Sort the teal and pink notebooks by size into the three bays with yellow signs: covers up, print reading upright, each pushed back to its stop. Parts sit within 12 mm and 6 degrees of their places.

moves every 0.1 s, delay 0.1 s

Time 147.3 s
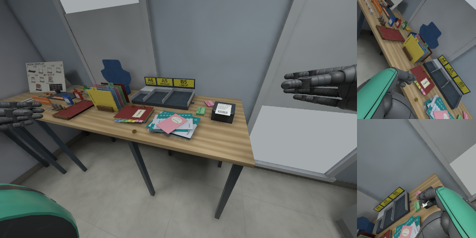C536 R558520310423524559564518575096t515488623i521606624m504606625r487607622l472604602e608576227 L407530312573531560568476430096t515512623i521394624m504394625r487393622l472396602e399586228 E521528

hold
R500497499e505493495 L500497500
R500490499e513479486 L500491499e500494504
R500482498501500500500e516464479 L499483498501500500500e501488505
R500475498e515457479 L499476498e499482506
R500471498e512455483 L500472498e495477508
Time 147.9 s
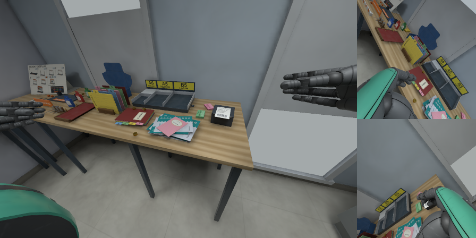C535 R559519312423524560564517575096t515488623i521606624m504606625r487607622l472604602e612573224 L408530313574531560567476430096t515512623i521394624m504394625r487393622l472396602e399588231 E521528

R500474499e508461486 L500474499e496477506
R500478500e505466488 L500477501e498479504
R500480501e503469489 L500479501e500480503
R501479501e503469490 L500479500e500480503
R501481500e502471490 L500480500e501481502
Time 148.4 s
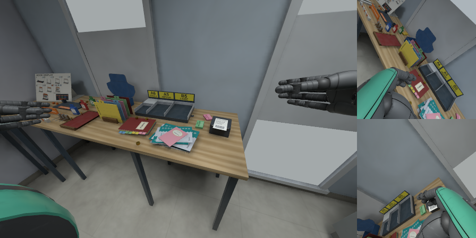C533 R560519316423524560564517575096t515488623i521606624m504606625r487607622l472604602e618567222 L410530318574531560567476430096t515512623i521394624m504394625r487393622l472396602e400590239 E521528

R501481500e502471491 L500480500e500481503
R500481501e502471492 L500480501e501481504
R500483501e502470491 L500482501e503482505
R501488501e502473488 L501487501e508486503
R501495501499500500500e502482490 L501494501499500500500e507493503
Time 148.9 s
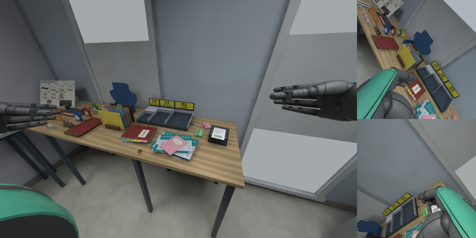C531 R562522320423524560564517575096t515488623i521606624m504606625r487607622l472604602e621563220 L411532322574531560567476430096t515512623i521394624m504394625r487393622l472396602e401592245 E521528

Re501492496 Le504498503
L500501500
hold
hold
hold
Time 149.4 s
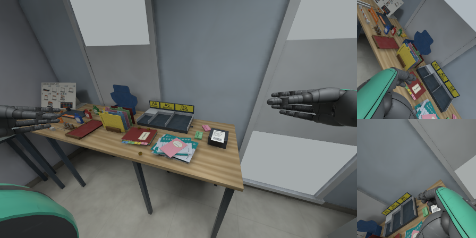C531 R562524321423524559564518575096t515488623i521606624m504606625r487607622l472604602e622562218 L412535323574531560567475430096t515512623i521394624m504394625r487393622l472396602e404593246 E521528

L500499500
L501500501501501502500
L503502503501502505500
L504503506501504508500
L505504508501505511500e497499504
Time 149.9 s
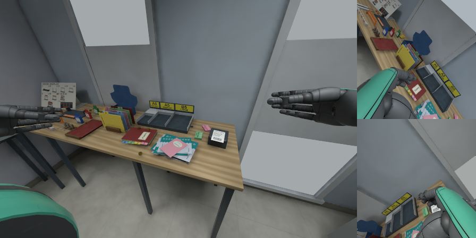C531 R562524321423524560564518575096t515488623i521606624m504606625r487607622l472604602e622562219 L412535324573534559567479429096t515512623i521394624m504394625r487393622l472396602e404593246 E521528

L507506509502507514500e498499505
L508508510502508517500e498499504
L509510512503510520500e498498504
L511512513503512523500e498498504
L512513514503513525500e498498505
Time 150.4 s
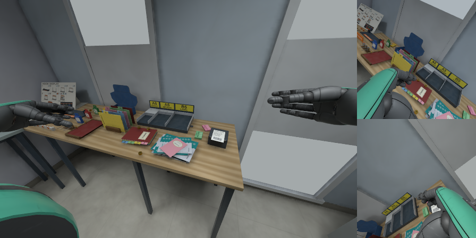C531 R562524321423524560564518575096t515488623i521606624m504606625r487607622l472604602e622561219 L416540329568554549558501419096t515512623i521394624m504394625r487393622l472396602e402592248 E521528

L512515515504514527500e498497505
L513518516504516529500e498498505
L514519517505517531500e497497505
L514520517505518533500e497497505
L514522517506520535500e498497505
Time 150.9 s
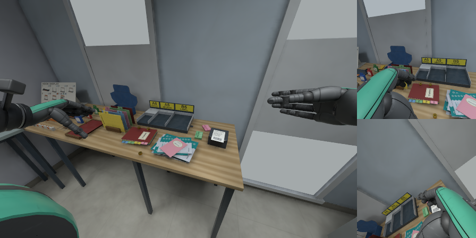C531 R562524321423524560564518575096t515488623i521606624m504606625r487607622l472604602e622561219 L422550337545581538525529408096t515512623i521394624m504394625r487393622l472396602e401591251 E521528

L514523518506522537500e498497506
L514524518506523538500e498497506
L514525517507524539500e498497505
L514525517507526540500e498498505
L514525516508527541500e498498505
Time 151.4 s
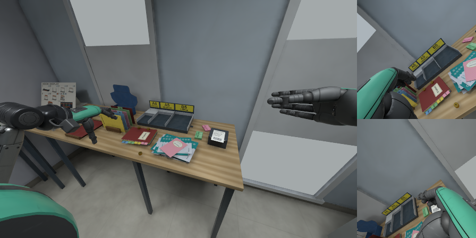C531 R562524321423524560564518575096t515488623i521606624m504606625r487607622l472604602e622561219 L428564346499592538463535414096t515512623i521394624m504394625r487393622l472396602e400589254 E521528

L515523516508528541500e498498505
L516524515508529541500e499498505
L517522515508529540500e499497505
L518522514508530540500e499498504
L519521512508530539500e499498504
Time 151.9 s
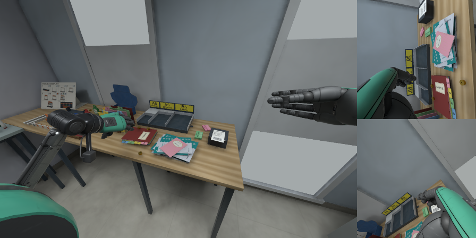C531 R562524321423524560564518575096t515488623i521606624m504606625r487607622l472604602e622561219 L434576355461570560414496450096t515512623i521394624m504394625r487393622l472396602e398587257 E521528

L521520510508531538500e498498503
L522519509508531537500e498498503
L522519507508530536500e498498502
L523519505508529534500e498498502
L524518502508529532500e498498501
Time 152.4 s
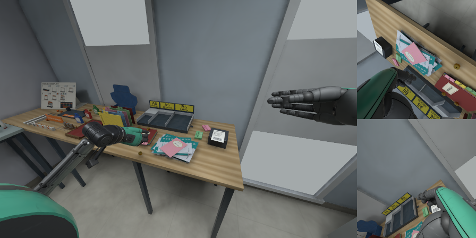C531 R562524321423524560564518575096t515488623i521606624m504606625r487607622l472604602e622561219 L447586362470530591424435496096t515512623i521394624m504394625r487393622l472396602e397586259 E521528

L524517500508528530500e498497501
L523517499507526528500e499498502
L522516498506524526500e499498502
L521515496506523524500e499498502
L520514495506521521500e498498501
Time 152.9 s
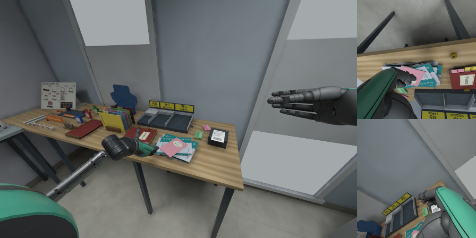C531 R562524321423524560564518575096t515488623i521606624m504606625r487607622l472604602e622561219 L461594361505511599467406512096t515512623i521394624m504394625r487393622l472396602e397585260 E521528

L517514494505519519500e498498501
L515511495504516516500e499498501
L513509495504514513500e499498501
L510508495503511511500e499499501
L507507496502509508500e499500500
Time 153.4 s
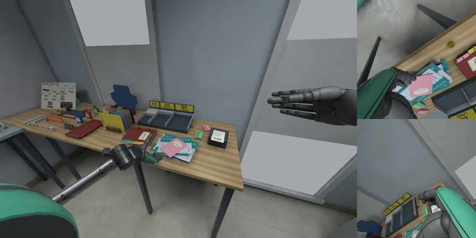C531 R562524321423524560564518575096t515488623i521606624m504606625r487607622l472604602e622561219 L469599359529508595495401510096t515512623i521394624m504394625r487393622l472396602e396584260 E521528

L505503498501506505500e500499500
L503502498e500499500
L501500499500501501500
hold
hold
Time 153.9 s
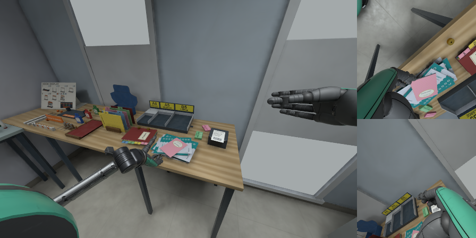C531 R562524321423524559564518575096t515488623i521606624m504606625r487607622l472604602e622561219 L471601358535509593503400508096t515512623i521394624m504394625r487393622l472396602e396584261 E521528

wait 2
Li501500500r500505501
Lm501500500r500528499l501515506
Li502500500m502500500r501560478l505546502
Lr502557452l507562477
Lr505531448l505545454
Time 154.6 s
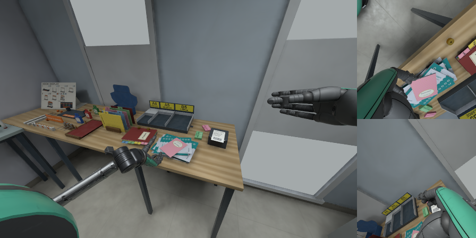C531 R562524321423524560564518575096t515488623i521606624m504606625r487607622l472604602e622561219 L471601358535509593503400508096t515512623i523395624m506394625r489453598l475445602e396584261 E521528

Ll504516459
Ll501501482
Ll500499494
Ll500499497 E495503
Ll501500498 E475514
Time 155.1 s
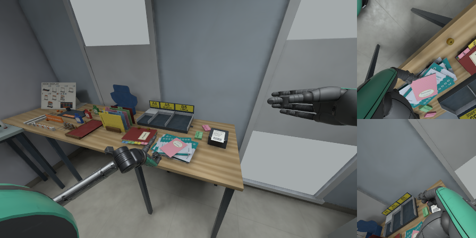C531 R562524321423524559564518575096t515488623i521606624m504606625r487607622l472604602e622561219 L471601358535509593503400508096t515512623i523394624m506394625r490460566l478461561e396584261 E521528

Ll501500499 E449528
E431538
E434537
E455525
hold
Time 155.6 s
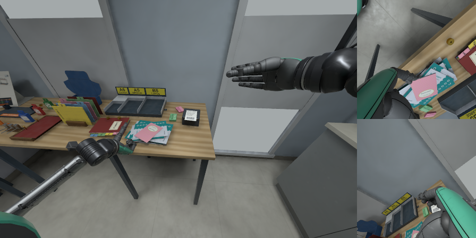C539 R536520335411524538542518589096t515488623i521606624m504606625r487607622l472604602e619558251 L438598347510509599501400509096t515512623i523394624m506394625r490460566l479461560e391580234 E506536

hold
hold
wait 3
B500501500
B502507501
L500500500 B506516502
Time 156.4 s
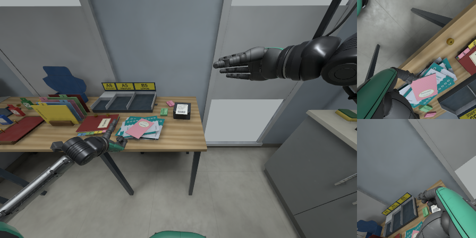C541 R530520337409524533538518591096t515488623i521606624m504606625r487607622l472604602e618557258 L432597344505509599500400509096t515512623i523394624m506394625r490460566l479461560e390579229 E503538

B511527503
B514537503
B517546504
B520553505
B522558506
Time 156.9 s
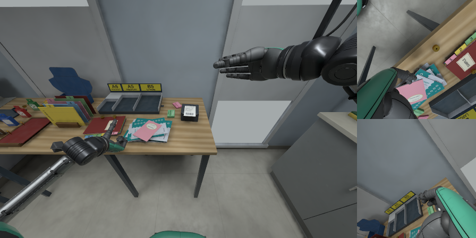C541 R530520337409524533538518591096t515488623i521606624m504606625r487607622l472604602e617557258 L432597344505509599501400509096t515512623i523394624m506394625r490460566l479461560e390580229 E503538

B523563506
B524565507
B525566507
B524565506
B523562506
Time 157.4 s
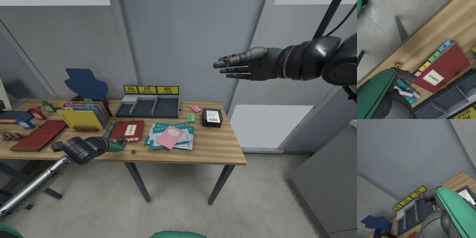C541 R530520337409524533538518591096t515488623i521606624m504606625r487607622l472604602e618557258 L432597344505509599500400509096t515512623i523394624m506394625r490460566l479461560e391580229 E503538

B521557506
B519551505
B516544504
B513535503
B510525503
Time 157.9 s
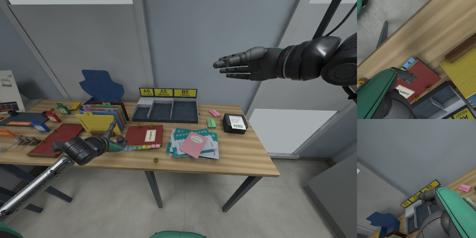C541 R530520337409524533538518591096t515488623i521606624m504606625r487607622l472604602e617557258 L432597344505509599500400509096t515512623i523394624m506394625r490460566l479461560e390579229 E503538

B506515502
hold
hold
hold
hold
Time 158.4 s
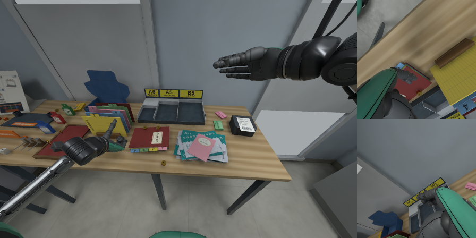C541 R530520337409524533538518591096t515488623i521606624m504606625r487607622l472604602e618557258 L432597344505509599500400509096t515512623i523394624m506394625r490460566l479461560e390580229 E503538

hold
hold
hold
hold
hold
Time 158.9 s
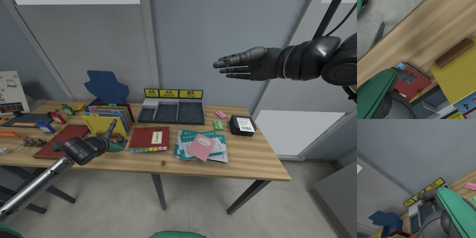C541 R530520337409524533538518591096t515488623i521606624m504606625r487607622l472604602e618557258 L432597344505509599500400509096t515512623i523394624m506394625r490460566l479461560e391580228 E503538

hold
hold
R498500500500500501500
R496499499499498503500
R492497498497496507500e499500502
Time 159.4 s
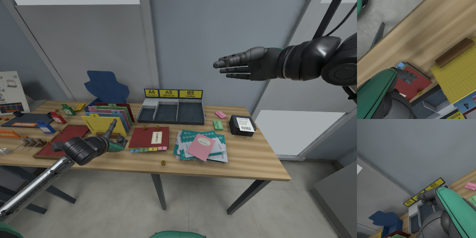C541 R530520337409524533538518591096t515488623i521606624m504606625r487607622l472604602e618558258 L432597344505509599500400509096t515512623i523394624m506394625r490460566l479461560e390580229 E503538

R488494498495494512500e498499504
R483491497493493516500e497500505
R479488496490491520500e496502507
R477484494488489525500e494502508
R477481494485487529500e494503508
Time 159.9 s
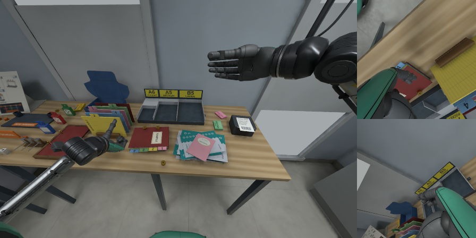C541 R522516335402505521521535591096t515488623i521606624m504606625r487607622l472604602e616558260 L432597344505509599500400509096t515512623i523394624m506394625r490460566l479461560e390580229 E503538

R479476495482487533500e493502509
R481472497479486537500e492502511
R485469501475485540500e492502512
R491466507471485543500e491501513
R498466514467485545500e489501514
